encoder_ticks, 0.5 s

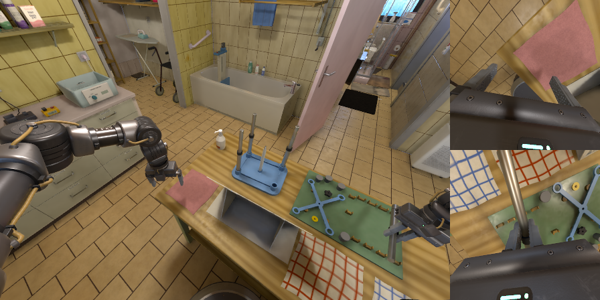R joints 87 91 -111 100 -66 12 -33, 299 -571 132, -3 27 -96, 76 63 16, 16. L joints 84 26 -106 82 -71 -3 146, 562 227 107, 0 0 -100, 0 -100 0, 110. Torso joints 715. Base. Camera 132 -4 729, 71 -3 -71, -5 -100 0
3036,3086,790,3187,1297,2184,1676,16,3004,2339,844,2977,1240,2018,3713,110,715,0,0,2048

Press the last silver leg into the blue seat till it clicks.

3059,3135,828,3335,1349,2346,1947,0,3004,2340,844,2977,1240,2018,3713,110,715,0,0,2048
